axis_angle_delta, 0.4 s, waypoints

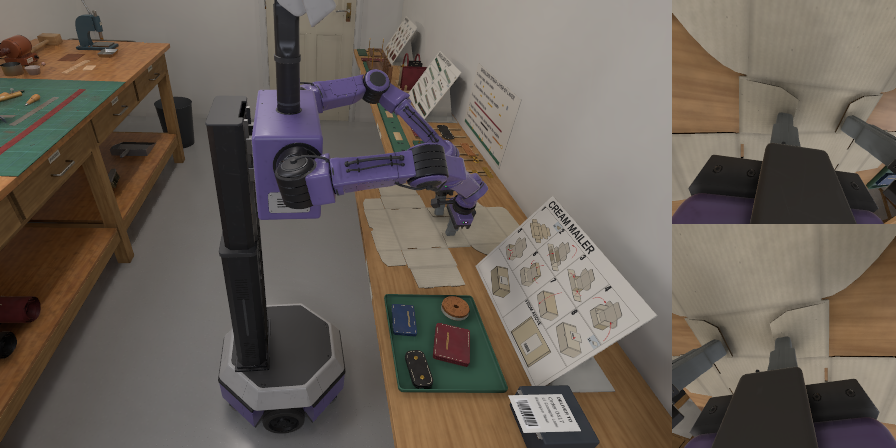R 580 -27 23, 0 25 -97, 2 -97 -25, 0. L 577 92 24, 1 -26 -97, 2 -97 26, 0. Base. Camera 44 -1055 841, 11 79 -60, 99 -11 5

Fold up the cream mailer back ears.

right position: 0.1 0.2 1.8; rotation: 0.52 0.80 0.29 0.2
left position: 0.1 -0.1 1.8; rotation: -0.63 0.77 -0.11 0.3
base: 0.0 0.0 -0.1
